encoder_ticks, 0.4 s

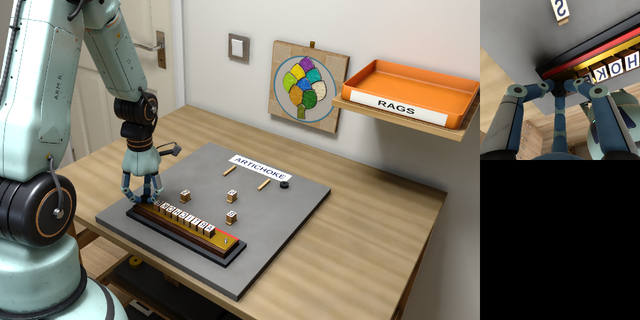R joints 6 15 135 2 22 160, 318 -36 70, 0 0 -100, -98 -20 0, 19, tips 0 -18 146, 14 8 146, -15 9 146. Torso joints 272. Base. Camera -491 -450 739, 83 18 -53, 23 -97 4
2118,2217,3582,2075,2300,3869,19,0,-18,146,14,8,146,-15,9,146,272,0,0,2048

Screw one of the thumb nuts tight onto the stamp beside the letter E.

2117,2218,3580,2073,2302,3941,4,0,-7,141,3,-1,139,-5,-2,139,272,0,0,2048
